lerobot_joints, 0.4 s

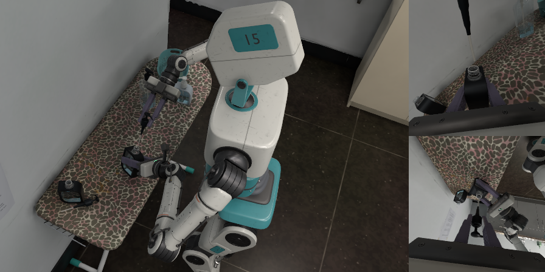R joints 44 65 -58 125 99 -39 -39, 406 -68 956, 21 83 -52, -98 21 -6, 29. L joints 29 31 -85 113 -29 -62 -127, 448 1 787, 82 -34 -46, -53 -75 -39, 45. Torso joints 361. Base. Camera 48 920 2207, 8 -62 -78, -96 -25 10
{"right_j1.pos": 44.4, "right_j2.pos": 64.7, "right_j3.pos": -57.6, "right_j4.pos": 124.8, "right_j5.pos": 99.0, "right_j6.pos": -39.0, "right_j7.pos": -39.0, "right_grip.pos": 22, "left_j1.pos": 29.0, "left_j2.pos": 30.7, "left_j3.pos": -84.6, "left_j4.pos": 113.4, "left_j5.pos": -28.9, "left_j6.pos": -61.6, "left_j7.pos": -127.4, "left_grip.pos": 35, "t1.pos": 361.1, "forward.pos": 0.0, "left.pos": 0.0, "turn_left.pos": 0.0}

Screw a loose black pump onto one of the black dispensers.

{"right_j1.pos": 44.4, "right_j2.pos": 64.7, "right_j3.pos": -57.6, "right_j4.pos": 124.9, "right_j5.pos": 99.0, "right_j6.pos": -38.9, "right_j7.pos": -39.0, "right_grip.pos": 0, "left_j1.pos": 29.0, "left_j2.pos": 30.7, "left_j3.pos": -84.6, "left_j4.pos": 113.5, "left_j5.pos": -28.9, "left_j6.pos": -61.6, "left_j7.pos": -127.4, "left_grip.pos": 27, "t1.pos": 361.2, "forward.pos": 0.0, "left.pos": 0.0, "turn_left.pos": 0.0}
